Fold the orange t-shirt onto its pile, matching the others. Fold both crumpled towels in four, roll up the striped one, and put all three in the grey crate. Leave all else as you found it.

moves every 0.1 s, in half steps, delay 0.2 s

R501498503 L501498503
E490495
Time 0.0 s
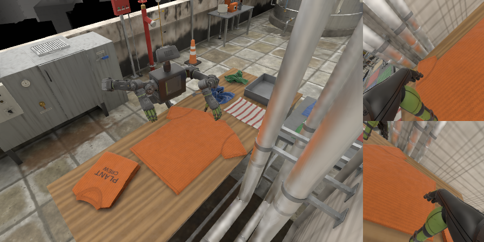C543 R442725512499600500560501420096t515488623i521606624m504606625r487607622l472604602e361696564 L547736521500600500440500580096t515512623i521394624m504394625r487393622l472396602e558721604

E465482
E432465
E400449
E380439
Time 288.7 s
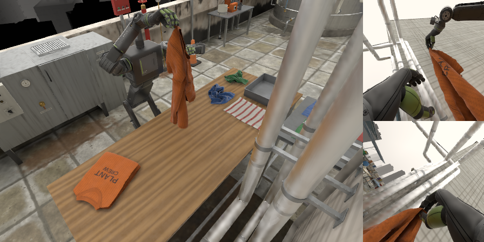C543 R491581514564541435554416501000t515545622i522560625m504560625r487554621l472556609e394630516 L509651567518527405495596526069t515495624i521411626m504411625r487410621l473410609e535684683

hold
hold
hold
hold
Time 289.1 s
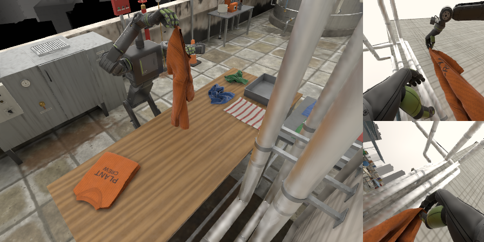C543 R491581514564541435554416501000t515545622i522560625m504560625r487554621l472556609e394629516 L509651568518527405495596526069t515495624i521411626m504411625r487410621l473410609e535684683

hold
hold
hold
hold
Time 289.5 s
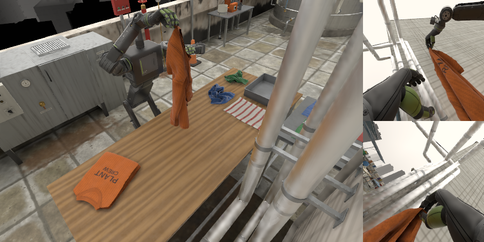C543 R491581514564541435554416501000t515545622i522560625m504560625r487554621l472556609e394629516 L509651567518527405495596526069t515495624i521411626m504411625r487410621l473410609e535684683

hold
hold
hold
hold
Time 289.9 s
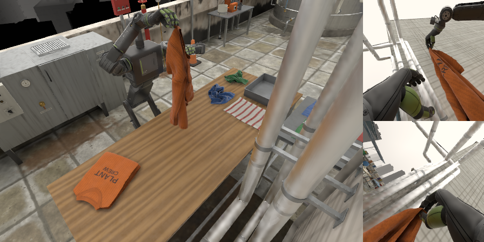C543 R491581514564541435554416501000t515545622i522560625m504560625r487554621l472556609e394629516 L509651567518527405495596526069t515495624i521411626m504411625r487410621l473410609e535684683

hold
hold
hold
hold
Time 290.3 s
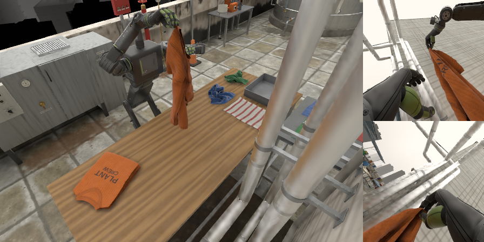C543 R491581514564541435554416501000t515545622i522560625m504560625r487554621l472556609e394629516 L509651567518527405495596526069t515495624i521411626m504411625r487410621l473410609e535684683

hold
hold
hold
hold
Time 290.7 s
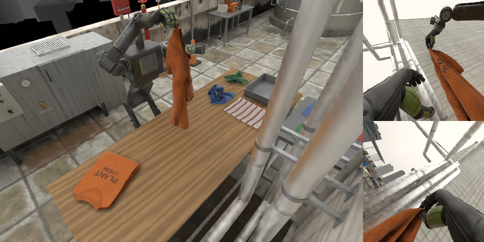C543 R491581514564541435554416501000t515545622i522560625m504560625r487554621l472556609e394629516 L509651567518527405495596526069t515495624i521411626m504411625r487410621l473410609e535684683

hold
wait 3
L499500496500502506500
L501500493502504516500e503496494
L503502489503504523500
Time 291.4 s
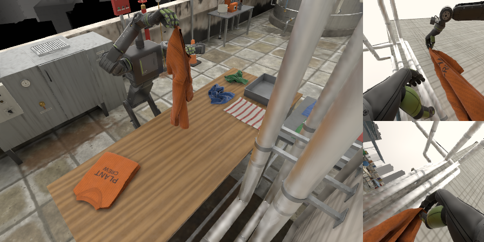C543 R491581514564541435554416501000t515545622i522560625m504560625r487554621l472556609e394629516 L509651567518527405494596526069t515495624i521411626m504411625r487410621l473410609e535685683

L507504484503504528500
L507506482503506531500
L508504483503506531500
L508504483503504531500
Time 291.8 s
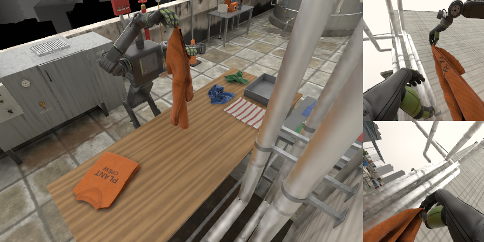C543 R491581514564541435554416501000t515545622i522560625m504560625r487554621l472556609e394629516 L510653564509531405478593528069t515495624i521411626m504411625r487410621l473410609e536685680

L508504483504504532500
L507504482504506532500
L508504483503506531500
L508506483503506531500
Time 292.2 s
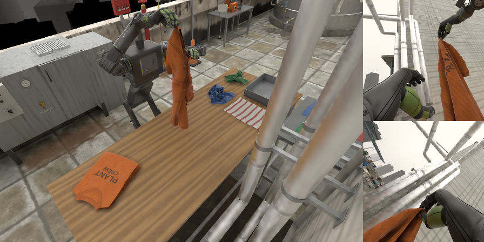C543 R491581514564541435554416501000t515545622i522560625m504560625r487554621l472556609e394629516 L512654560497534406457584532069t515495624i521411626m504411625r487410621l473410609e536686676

L508506483503506531500e503500486
L507504482503506531500e504498487
L506504483503506531500
L508506483503504531500
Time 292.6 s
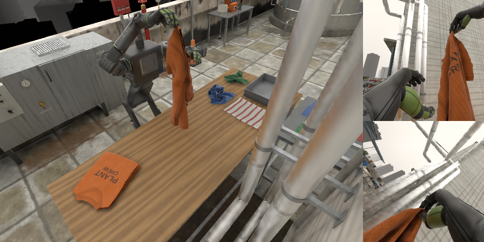C543 R491581514564541435554416501000t515545622i522560625m504560625r487554621l472556609e394630516 L514656557486534407441573536069t515495624i521411626m504411625r487410621l473410609e537687673

L508508483503504531500
L507506482503506531500
L508506483503506531500
L508506483503506531500
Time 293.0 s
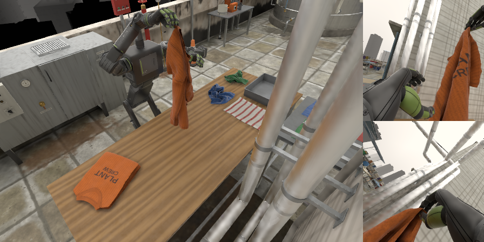C543 R491581514564541435554416501000t515545622i522560625m504560625r487554621l472556609e394629516 L516657553474531409427556540069t515495624i521411626m504411625r487410621l473410609e537688670

L508506483503506531500
L507506482503504531500
L507506482503504531500
L507506482503506531500
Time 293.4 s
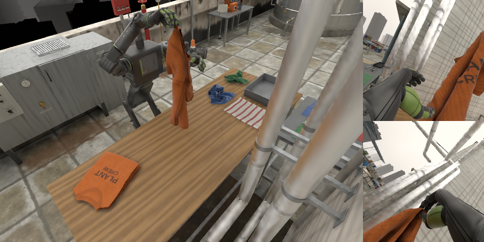C543 R491581514564541435554416501000t515545622i522560625m504560625r487554621l472556609e394629516 L518659548462525411417533545069t515495624i521411626m504411625r487410621l473410609e537689666

L507506484504506530500
L506504489504504524500e501496490
L503502491503502517500e501496493
L501500496500502508500e500498494
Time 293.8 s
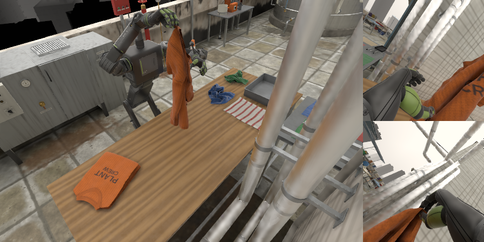C543 R491581514564541435554416501000t515545622i522560625m504560625r487554621l472556609e394629516 L519661544453517413414512549069t515495624i521411626m504411625r487410621l473410609e537690663

hold
hold
hold
hold
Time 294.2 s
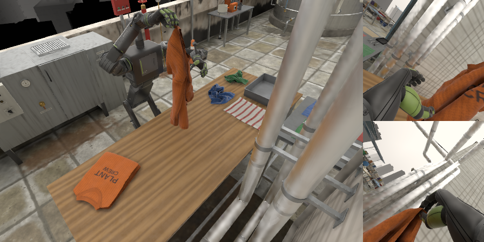C543 R491581514564541435554416501000t515545622i522560625m504560625r487554621l472556609e394629516 L520661543451515414414507550069t515495624i521411626m504411625r487410621l473410609e538689663

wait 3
R496498504500494500500 L499498501500502500500
R494496506500490500500 L503498503500506500500t500501500i500499500m500499500
R493496504500484497500 L504496504500512500500
R493498504500480497500 L506496506500514500500r500499500
R492498506500478500500 L507494507500514500500
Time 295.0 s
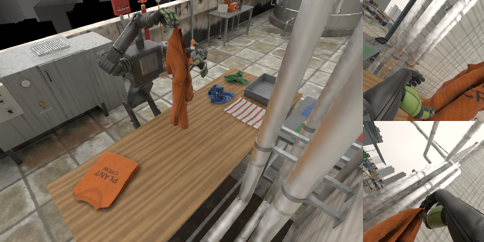C543 R490581515568541439554416504000t515545622i522560625m504560625r487554621l472556609e393631514 L521661543448515416415507553070t515496624i521411626m504410625r487410621l473410609e538688665

R492498506500478500500 L506494508500514500500t500501500l500497499
R492496506501478499500 L506494508500516500500i500499500
R492496506500478500500 L507494507499516501500m500499500
R493496507500478500500 L509494506499514501500e501482504
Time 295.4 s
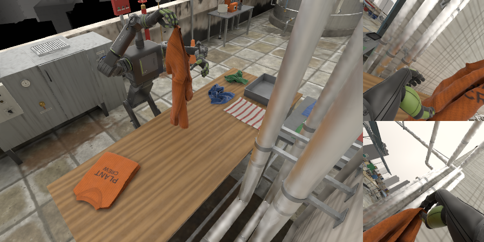C543 R490581516576541449553416512000t515545622i522560625m504560625r487554621l472556609e391634513 L522660545441515421421507561071t515496624i521410626m504410625r487409621l473410609e538684668

R494498506500478500500 L507494507500514500500t500501500r500499500e501486501
R493498504501478499500 L507492507500514500500e500502494
R492498506501478499500 L507494507500514500500i500499499l500499500e500514489
R494498506500476500500 L506494506500516500500e500520483
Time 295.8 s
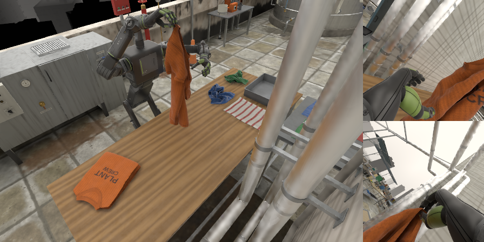C543 R489581518584541464550416521000t515545622i522560625m504560625r487554621l472556609e389638510 L524659546431514429429507570072t515497624i521410626m504409625r487409622l473408608e538680669

R494498506500476500500 L506494506499516501500t500501500i500499500m500499500r500499500e500520480
R494494509501478499500 L506492506499514501500e498520482
R496498507500478500500 L506494508500514500500l499498499e498520479
R494500506500478500500 L506494508500516500500e498518479
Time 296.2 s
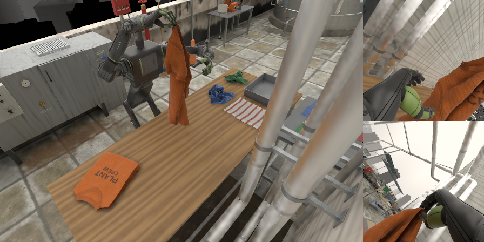C543 R489581519589541480545416529000t515545622i522560625m504560625r487554621l472556609e391641509 L526658547423513437437506578074t515498624i521408625m504409625r487408622l473408608e538684666

R494500506500478500500 L506494506499516501500t500501500i500499500m500499500e500512475
R494498506500478500500 L506492506499514501500
R496496507500478500500 L507494507500514500500r500499500
R496498507500478500500 L507494507500514500500
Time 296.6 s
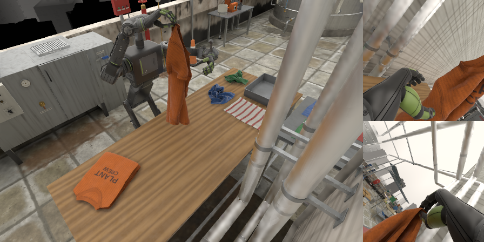C543 R488581521591541495540416537000t515545622i522560625m504560625r487554621l472556609e395644509 L528657549417512446447506584075t515498624i521408625m504408625r487408622l473410609e538687662

R494498509500478500500 L506494506500516500500t500501500l499496498
R494498506501478499500 L507494507499516501500
R496498507501478499500 L506494506499514501500i500499500m500499500
R496498507500478500500 L506494506500514500500
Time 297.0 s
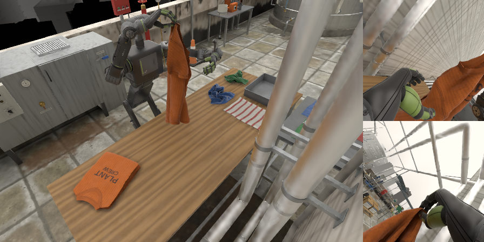C543 R488581522591541508534416542000t515545622i522560625m504560625r487554621l472556609e399645509 L529657550412512455455506589076t515499624i521408625m504408625r487407622l473410609e538688658

R496498507500478500500 L506492506500514500500r500499500l499496498
R496498507500478500500e521492510 L507492507500514500500
R496498507500478500500 L507494507500516500500t500501500m500499500
R494498509500478500500 L504494507499516501500
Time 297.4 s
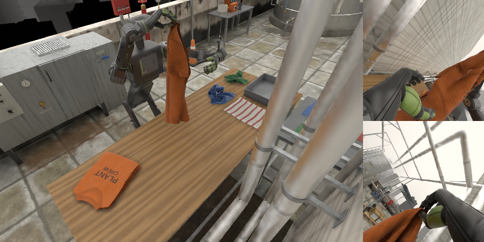C543 R487581524588540525525416547000t516545622i522561626m504560625r487554621l472556609e406645511 L531656552407511466466506594077t515499624i521407625m504407625r487406622l473409609e538687651

R496498507500478500500 L504494507499514501500i500499500r500499500l499495498
R496498507500478500500 L506492506500514500500
R494498509500478500500 L506492506499514499500
R496498507500484500500 L503494506499512499500
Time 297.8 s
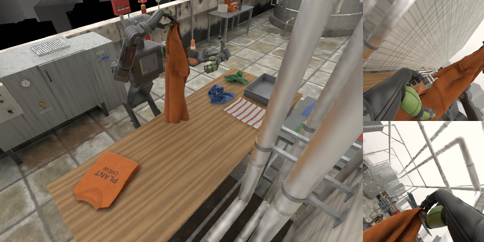C543 R487581525582541540517416551000t516545622i522561626m504560625r487554621l472556609e411643514 L533655554403510477477506597079t515500624i521406625m504406625r487406622l473407608e537685645

R497498506500488500500 L501496504500508500500l500498499
R496498504
hold
hold
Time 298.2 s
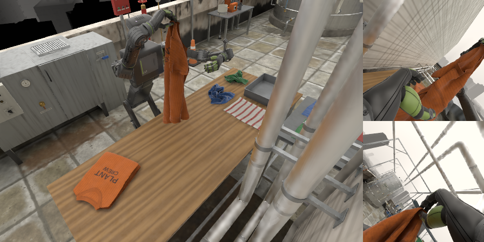C543 R486581527577541549511416553000t516545622i522561626m504560625r487554621l472556609e415640516 L534654554402510484485507599079t515500624i521406625m504406625r487405622l473407608e537683642

hold
hold
hold
hold
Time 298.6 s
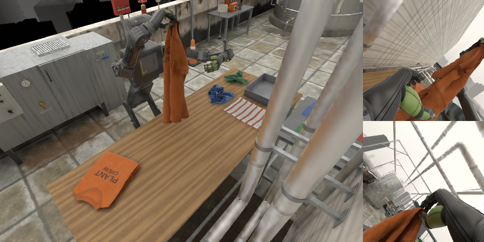C543 R486581527577541549511416553000t516545622i522561626m504560625r487554621l472556609e414640516 L534654555402510484485507599079t515500624i521406625m504406625r487405622l473407608e537683642

R496498501
R494498500
hold
hold
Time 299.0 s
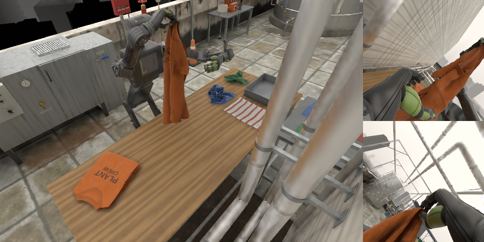C543 R486581527577541549511416553000t516545622i522561626m504560625r487554621l472556609e414640516 L534654555402510484485507599079t515500624i521406625m504406625r487405622l473407608e537683642

hold
R497498503
hold
hold
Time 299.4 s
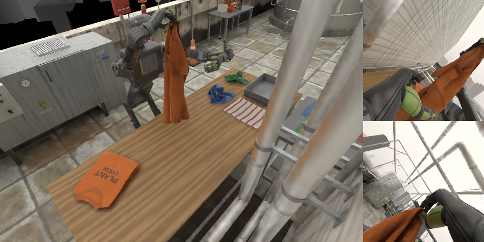C543 R486581526577541549511416553000t516545622i522561626m504560625r487554621l472556609e414640516 L534654554402510484485507599079t515500624i521406625m504406625r487405622l473407608e537683642

hold
hold
hold
hold
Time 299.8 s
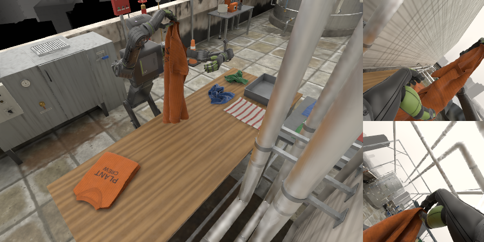C543 R486581526577541549511416553000t516545622i522561626m504560625r487554621l472556609e414640516 L534654555402510484485507599079t515500624i521406625m504406625r487405622l473407608e537683642

hold
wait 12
L490498487500504500500
L483496472500510500500t500498500m500501500r501502500l499498499
L474496458500514500500t500499500i500502500
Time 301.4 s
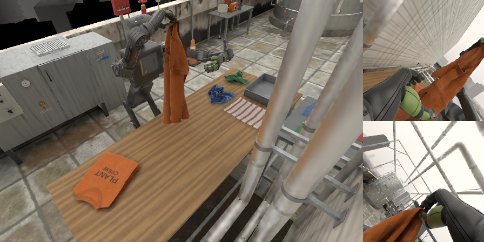C543 R486581526577541549511416553000t516545622i522561626m504560625r487554621l472556609e414640516 L534654555402510484485507599079t515500624i521406625m504406625r487405622l473407608e537683642

L467496448500518500500t500499500i499500500r500502500l499499500
L464496448500520500500t500494500i500503500m500502500
L463496455500518500500t500497500i500503500m500503500r500502500l500499500
L466498466500516500500t500492500i500504500
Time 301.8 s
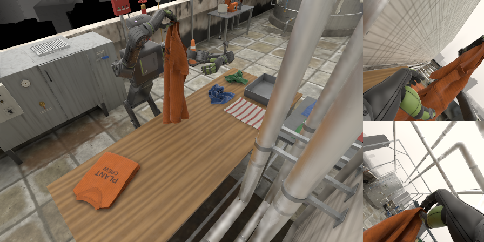C543 R486581526577541549511416553000t516545622i522561626m504560625r487554621l472556609e414640517 L529654545401510496497507600077t515499624i521407625m504407625r488407622l473408608e531677624

L473498473499514499500t500501500i500501500
L476496479499512499500t500499500i500501500r500502500l500501501
L474496489500508500500t500502500i500501500m500502500
L482498499500504500500
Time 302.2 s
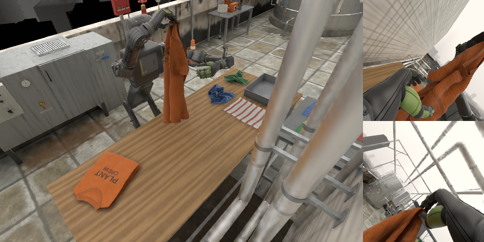C543 R486581526577541549511416553000t516545622i522561626m504560625r487554621l472556609e414640516 L524654538401510507508507599068t515493624i521410625m504410625r488409622l473408608e525670613

hold
hold
hold
hold
